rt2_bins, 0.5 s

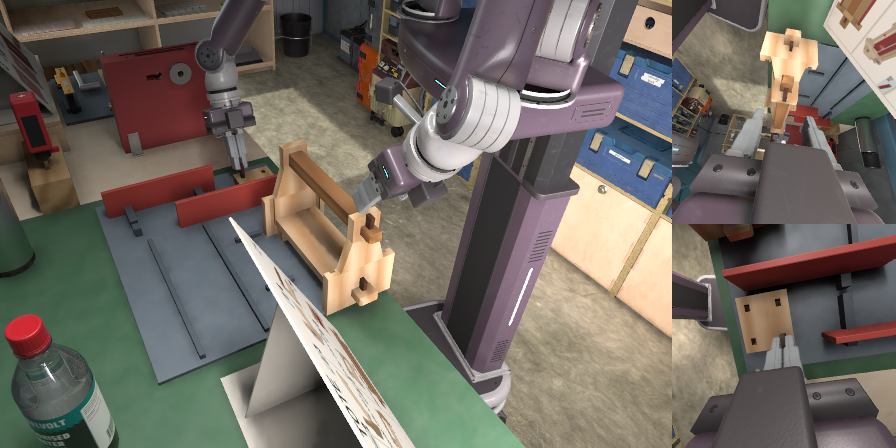R 488 -138 54, -8 36 -93, 97 23 1, 6. L 349 297 251, 13 -57 -81, 98 22 1, 56. Camera 594 810 656, -26 -73 -63, -95 30 4

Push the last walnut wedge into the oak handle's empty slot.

0 128 129 140 128 128 128 255 128 128 128 128 128 128 103
